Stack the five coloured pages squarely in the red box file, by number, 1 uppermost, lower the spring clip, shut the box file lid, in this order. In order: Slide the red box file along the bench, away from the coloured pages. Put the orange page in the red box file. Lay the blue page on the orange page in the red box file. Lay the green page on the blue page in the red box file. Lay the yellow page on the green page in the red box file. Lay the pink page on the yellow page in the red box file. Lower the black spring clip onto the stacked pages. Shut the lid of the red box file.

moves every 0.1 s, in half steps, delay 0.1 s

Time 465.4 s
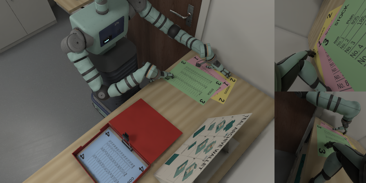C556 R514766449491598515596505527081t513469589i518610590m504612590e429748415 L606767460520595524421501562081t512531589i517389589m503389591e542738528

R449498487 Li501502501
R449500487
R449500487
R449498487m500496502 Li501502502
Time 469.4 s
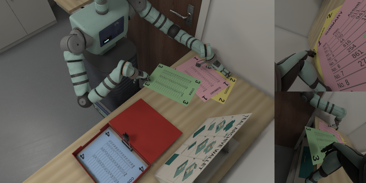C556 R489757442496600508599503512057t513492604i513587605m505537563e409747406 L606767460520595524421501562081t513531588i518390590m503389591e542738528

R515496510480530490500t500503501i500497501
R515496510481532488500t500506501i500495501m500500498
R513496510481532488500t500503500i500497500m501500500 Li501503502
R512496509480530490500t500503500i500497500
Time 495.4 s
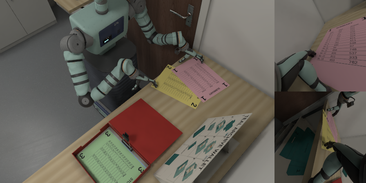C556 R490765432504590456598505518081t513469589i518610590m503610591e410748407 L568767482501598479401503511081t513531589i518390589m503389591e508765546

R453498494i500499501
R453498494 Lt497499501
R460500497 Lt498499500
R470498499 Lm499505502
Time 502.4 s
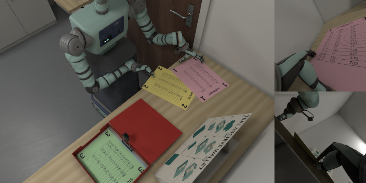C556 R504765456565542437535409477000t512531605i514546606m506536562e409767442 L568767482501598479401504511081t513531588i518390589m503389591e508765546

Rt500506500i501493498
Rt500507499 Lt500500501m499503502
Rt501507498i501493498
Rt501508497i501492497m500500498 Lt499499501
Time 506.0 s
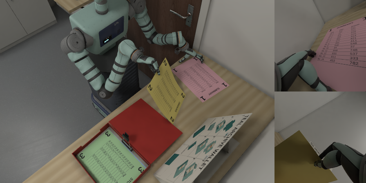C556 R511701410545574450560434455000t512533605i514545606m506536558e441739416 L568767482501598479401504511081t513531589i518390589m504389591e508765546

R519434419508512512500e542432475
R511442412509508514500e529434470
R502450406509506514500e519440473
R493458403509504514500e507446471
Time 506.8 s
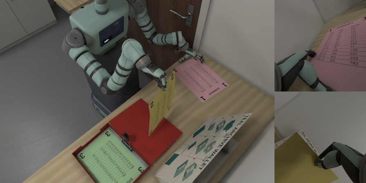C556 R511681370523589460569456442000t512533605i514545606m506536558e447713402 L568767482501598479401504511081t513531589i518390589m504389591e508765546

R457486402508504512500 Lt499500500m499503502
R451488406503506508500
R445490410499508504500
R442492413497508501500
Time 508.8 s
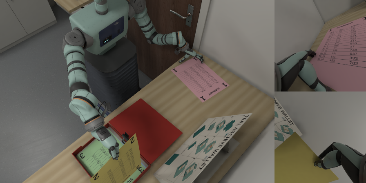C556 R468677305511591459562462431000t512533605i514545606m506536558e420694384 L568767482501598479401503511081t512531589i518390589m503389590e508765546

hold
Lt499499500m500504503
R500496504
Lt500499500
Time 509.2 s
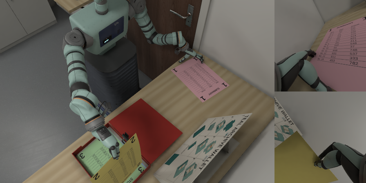C556 R469677305511591459562462431000t512533605i514545606m506536558e420694385 L568767482501598479401503511081t512531589i518390589m503389591e508765546

hold
hold
hold
hold
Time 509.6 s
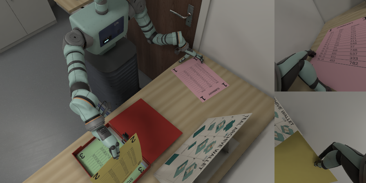C556 R469677305511591459562462431000t512533605i514545606m506536558e420694385 L568767482501598479401504511081t513531589i518390589m503389591e508765546

hold
hold
hold
hold
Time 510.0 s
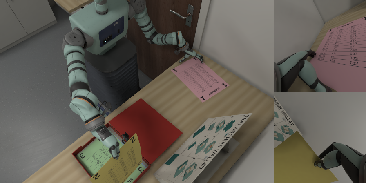C556 R469677305511591459562462431000t512533605i514545606m506536558e420694385 L568767482501598479401504511081t513531589i518390589m503389591e508765546

Lm500504502
Lt501500501
hold
hold
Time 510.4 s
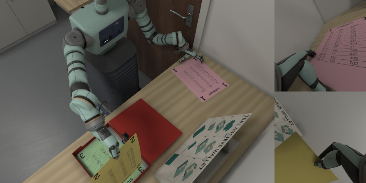C556 R469677305511591459562462431000t512533605i514545606m506536558e420694385 L568767482501598479401504511081t513531589i518390589m503389591e508765546

hold
hold
hold
hold
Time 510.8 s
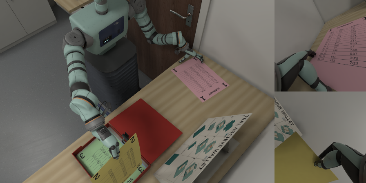C556 R469677305511591459562462431000t512533605i514545606m506536558e420694385 L568767482501598479401503511081t513531589i518390589m504389591e508765546

Lt499500500
hold
hold
hold
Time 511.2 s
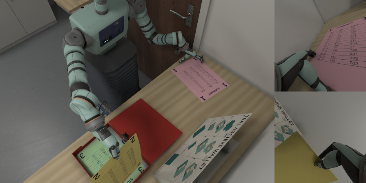C556 R469677305511591459562462431000t512533605i514545606m506536558e420694385 L568767482501598479401503511081t513531589i518390589m504389591e508765546

hold
hold
R501510498503506497500
R503526493506510496500
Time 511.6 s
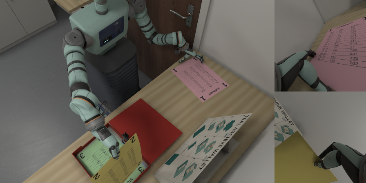C556 R469677305511591460561462431000t512533605i514545606m506536558e420695385 L568767482501598479401503511081t513531589i518390589m504390591e508765546

R501546496503506497500 Lt499499500
R495562507501502498500
R476566527497502497500 Lt500499500
R457560545496500494500 Lm499503502
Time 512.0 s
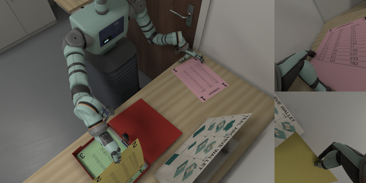C556 R468689305512591461557462428000t512533605i514545606m506536558e416708385 L568767482501598479401504511081t512531588i518390589m504390591e508765546

R443554559494500493500
R435548569494500493500
R433544573494500493500 Lt501500500
R434546571494500493500
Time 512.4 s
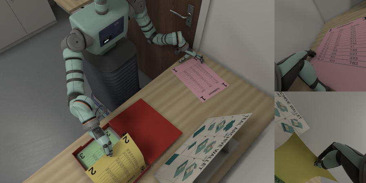C556 R457700316516589457555456429000t512533605i514545606m506536558e405725390 L567767482501598479401504511081t513531588i518390589m503389591e508765546

R435554567494500493500
R439560562494500493500
R445566558495498496500 Lt501500501
R449574555495498496500
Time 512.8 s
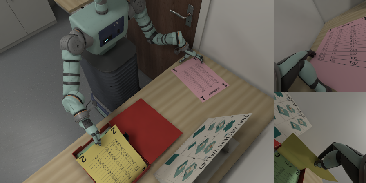C556 R443712330521585452552448432000t512533605i514545606m506536558e390743402 L567767482501598479401504511081t513531588i518390589m503389591e508765546

R454580551494500493500
R459582544494500493500 Lt500499500m500503502
R467582536494500493500
R473580530494500493500
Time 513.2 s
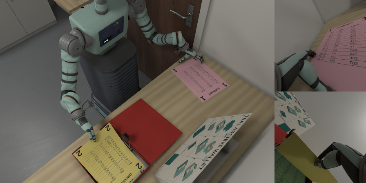C556 R432732342526581447550442435000t512533605i514545606m506536558e376759427 L567767482501598479401503511081t514531589i518390589m503389591e508765546

R481574522495500496500 Lm500503503
R488564515495500496500e496520561 Lt500500501
R492552510497500497500e502514546
R495540507499500497500
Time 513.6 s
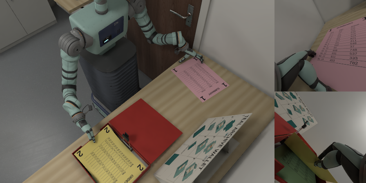C556 R428748346529578444547438438000t512533605i514545606m506536558e374764442 L567767482501598479401504511081t514531589i518390589m504389591e508765546

R499522504 Lt499500501
Lm500503501
hold
Lt497500500
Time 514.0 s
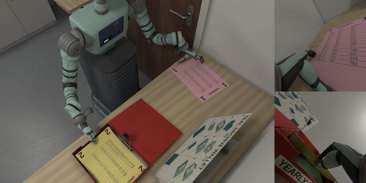C556 R428753346529577444547437438000t512533605i514545606m506536558e374764444 L567767482501598479401503511081t513531589i518390589m504389591e508765546

Lt498500500
R499496502
Lt500499500
R500496500
Lt498499500
hold
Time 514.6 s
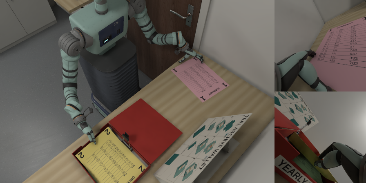C556 R428752346529577444547437438000t512533605i514545606m506536558e374764443 L567767482501598479401503511081t513531589i518390589m504389591e508765546

R499496502
hold
Rt501506498i501493498
Rt500501499i500499499m500500502
Rt500495499i499506499m500500504 Lt498500500
Rt500493499i499509499m500500504
Ri499509500
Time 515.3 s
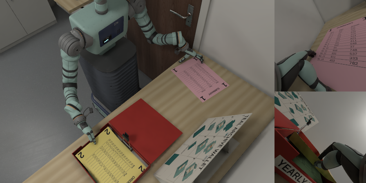C556 R427752346529577444547437438000t512531605i514547605m506536560e374764443 L567767482501598479401503511081t512531589i518390589m504389591e508765546

Ri499505500
Lt499500500
hold
R495492507
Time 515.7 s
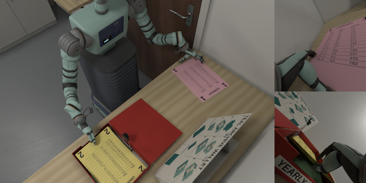C556 R427752346529577444547437438007t512525604i513553605m506536562e374764443 L567767482501598479401503511081t512531589i518390589m504389591e508765546

R488486515 Lt500499500
R481480521t500498500i500502500
R479474522
R481464522t500496500i500504500
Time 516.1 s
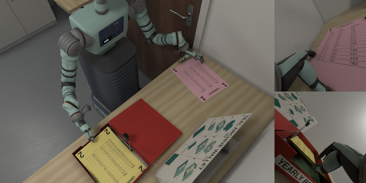C556 R424749349529577444547437438008t512525604i513554605m506536562e371763445 L567767482501598479401504511081t512531588i518390589m504389591e508765546

R484454519 Lt501500501
R488454515t501497500i500503500 Lm499503502
R491460512
R493474508
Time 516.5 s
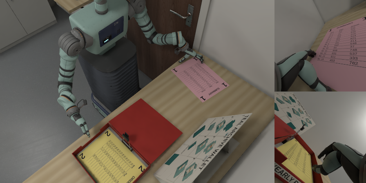C556 R421740353529577444547437438014t513521604i513558605m506536562e366761443 L567767482501598479401504511081t513531589i518390589m504389591e508765546

Rt500499500
R499494502
Lt500500501
hold
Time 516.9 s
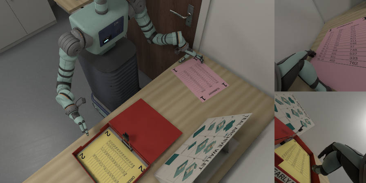C556 R420738353529577444547437438015t513520604i513558605m506536562e365761443 L567767482501598479401503511081t513531589i518390589m503389591e508765546

L500490500
L500472496t498499500
L499460474502500501500t499500499m501500500
L501460438507498503500t500500499m501498499e526484416
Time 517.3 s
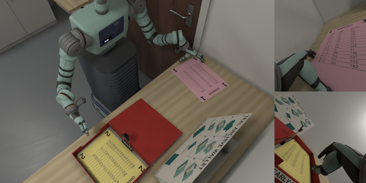C556 R421738353529577444547437438015t513520604i513558605m506536562e365761443 L568763481500598479401503511081t512531589i518390589m503392592e509764543

L504468412510498506500e545468406
L511476401512498507500m500498499e548458409
L515482401507498505500e547452424
L521488403500500500500e544452442
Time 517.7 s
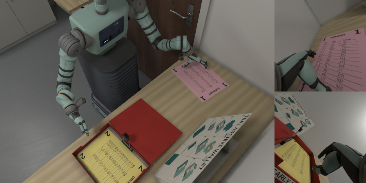C556 R420739353529577444547437438015t513520604i513558605m506536562e365761443 L569758461496599487400497510081t513531589i518390589m504390591e517758524

L527494408493502497500e541454456
L530500413489502496500e538458468
L526502427488502493500
L520502448490504494500
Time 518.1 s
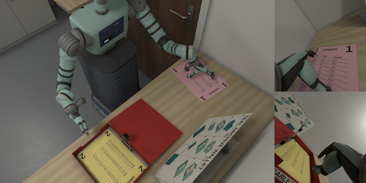C556 R420739353529577444547437438015t513520604i513558605m506536562e365761443 L576757439499598482401500510081t513531589i518390589m504389591e527746512

L513500471
hold
hold
hold
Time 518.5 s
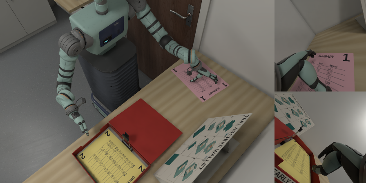C556 R420738353529577444547437438015t513520604i513558605m506536562e365761443 L578758434500598480401502512081t513531589i518390589m504389591e528744510

L499498502
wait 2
L500498504
hold
L499498502
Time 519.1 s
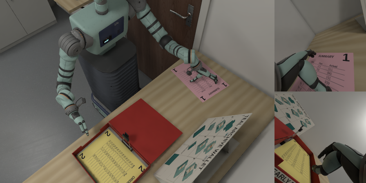C556 R420739353529577444547437438015t513520604i513558605m506536562e365761443 L578758435500598480401502512081t513531589i518390589m504389591e528744511

hold
hold
L500512504
L500528504
L499532504
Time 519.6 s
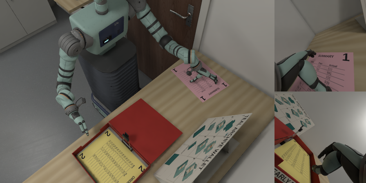C556 R420739353529577444547437438015t513520604i513558605m506536562e365761443 L578760435500598480401502512081t513531589i518390589m504389591e528745512

L499528504
L499522502
L499516502498498499500
L494508504498496499500
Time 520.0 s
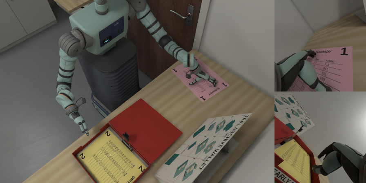C556 R420738353529577444547437438015t513520604i513558605m506536562e365761443 L578767435500598480401502511081t513531589i518390589m504389591e527747513

L489504506499492502500
L482504508499486502500
L477504510500480500500e479510492
L468504511500476500500m498502501e479510492
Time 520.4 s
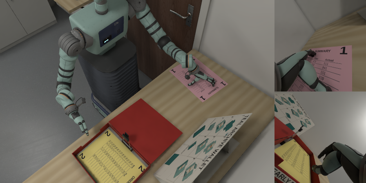C556 R420739353529577444547437438015t513520604i513558605m506536562e365761443 L575767436501598479400502503081t513531588i518390589m505388590e524749512

L463502513500474500500e479512492
L460502514502472501500t500500501m498503502e478512491
L460504514502472501500m498503502e475510488
L460502514500472500500t499500501e465512484
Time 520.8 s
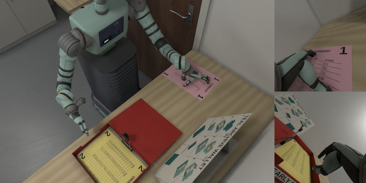C556 R420739353529577444547437438015t513520604i513558605m506536562e365761443 L567767438505598480401502484081t514532589i518390589m504388590e519751510

L462504515500472500500m498503502
L467504513500476500500m498504502
L473504509502480501500t498499500
L482504508502486501500t498499500
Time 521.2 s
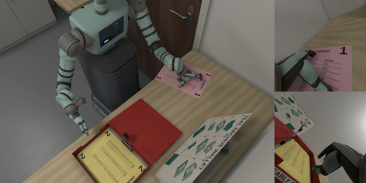C556 R420739353529577444547437438015t513520604i513558605m506536562e365761443 L561767440509598480406502467081t514532589i518390589m504388590e512753507

L487504506500490500500t497499500m498504503
hold
L497500503
L499484504m498505503
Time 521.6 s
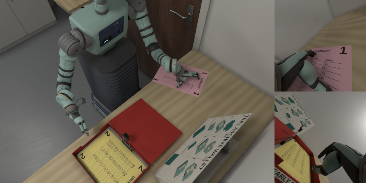C556 R420739353529577444547437438015t513520604i513558605m506536562e365761443 L558767441510598482408502460081t513531588i518390589m503388590e508754505

L499466502
L501454503t501500500m501500500e507486483
L499456504m502498499e513484488
L499472504m501497498e509490493
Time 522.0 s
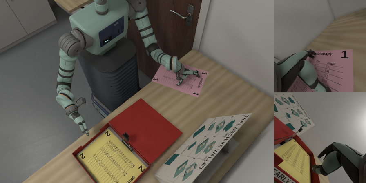C556 R420739353529577444547437438015t513520604i513558605m506536562e365761443 L558760441510598482408502460081t512531589i518390589m502392592e508752502

Lm501498499
hold
hold
R516490513503496503500 L510492508499500497500
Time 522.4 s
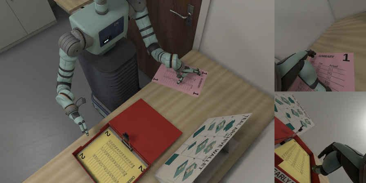C556 R420739353529577444547437438015t513520604i513558605m506536562e365761443 L558758441510598482408502460081t512531589i518390589m504389591e509751502

R538482523508494507500e516498470 L521488517500502496500
R561474537515490510500e524492445 L530484522498502495500
R576466547522486515500e525480420 L536482525498504495500
R583464552525484518500e530468402 L543480527497504492500
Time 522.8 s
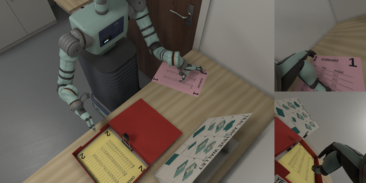C556 R433734361526585455556448435015t513520604i513558605m506536562e369759432 L564755445513597480408505462081t512531589i518390589m504389591e513751505

R585464552525484518500e539456393 L548478531497504490500
R587466553527482519500e547446391 L550478532497506490500
R585466552529482520500 L550478530497506492500
R582468549529482520500 L545480528498506495500
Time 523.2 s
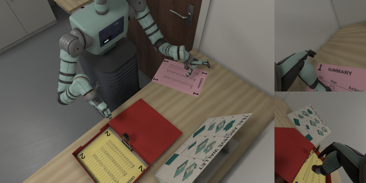C556 R449728371519594473569468435015t513520604i513558605m506536562e376751414 L574751451519596478407510465081t512531589i518390589m504389591e520751511

R580472548528482517500 L538484523500506496500
R577476549521486512500e563436437 L530486516500504496500
R578478554513492505500e572454457 L523490513499504497500e525490518
R583480558501500496500e579474475 L512494509e518492514
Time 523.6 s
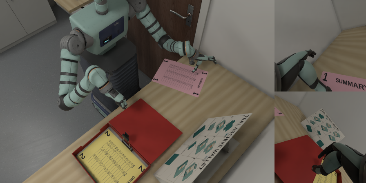C556 R469723383509599491578488439015t513520604i513558605m506536562e392732394 L582748455521595477406513469081t512531589i518390589m504389591e528749518

R587484564494508489500e587488491
R586492566491510486500e592504506
R583498569487512484500e593514519 L499496502
R576508575487512484500e588522532
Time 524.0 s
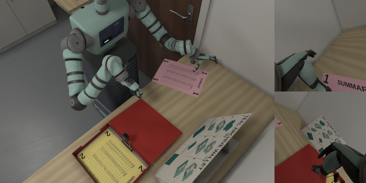C556 R488722397516597482571476434015t513520604i513558605m506536562e412731394 L583748455521595476406513469081t512531589i518390589m504389591e529748519

R569516583486512482500e580528542
R555522586484508481500e561530541
R539526588485502479500e540526535
R529530586483492476500e518512515
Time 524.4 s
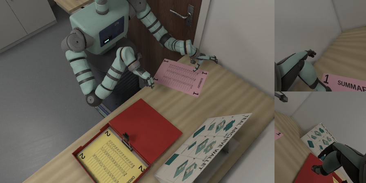C556 R500726412526592471564461433015t513520604i513558605m506536562e424736401 L583748455521595476406513469081t512531589i518390589m504389591e529748519

R520532585482486474500e504498501
R515536588481484471500e506498502
R511540594481482471500e512502509
R508544595482482474500e521508517
